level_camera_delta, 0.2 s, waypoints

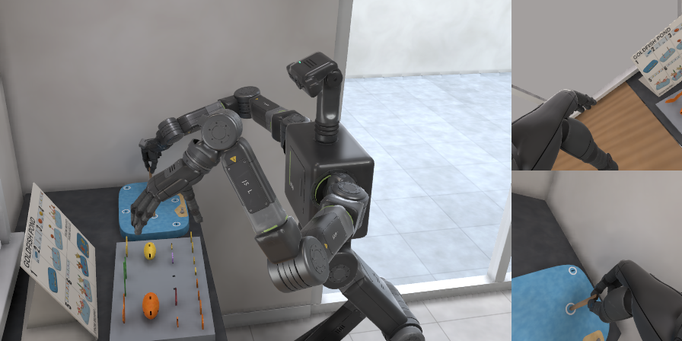R -355 958 1852, -4 100 6, -69 -7 72, 0, tips 15 38 124, 17 55 125, 7 45 63, -10 43 56, -22 42 51. L -154 606 956, 0 100 0, 98 0 20, 96, tips 15 12 123, 21 -106 124, 4 -106 125, -13 -107 122, -28 -104 102. Base. Camera 1089, 1 46 89, 100 -3 0

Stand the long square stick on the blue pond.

R500506499t501511496i502489496m500500500r500500500l501499501 L500500500 B500500500
